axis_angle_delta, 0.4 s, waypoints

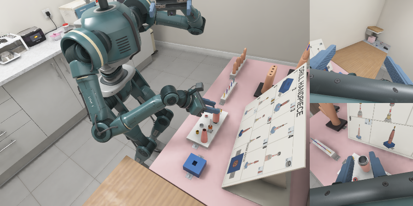R 542 -96 909, 68 49 -55, 58 -82 0, 35. L 372 -69 1273, 34 -94 -7, -94 -35 6, 110. Base. Camera 661 -654 1471, -44 60 -67, 87 46 -16

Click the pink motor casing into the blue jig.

right position: 0.6 0.4 -1.1; rotation: 0.75 -0.64 -0.18 0.1
left position: 0.0 0.0 0.0
base: 0.0 0.0 0.0
